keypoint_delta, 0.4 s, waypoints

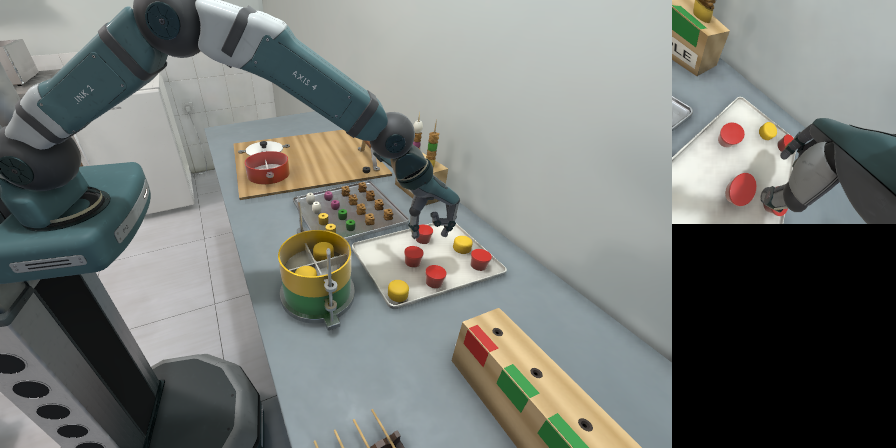R 185 438 576, -6 99 -9, 99 7 15, 30, tips 15 16 124, 15 78 126, 6 44 74. Base. Camera 1382, -1 58 81, 100 2 0

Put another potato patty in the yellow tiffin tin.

R592540551505501497504499503t500500500i500500500m500500500 B500500500
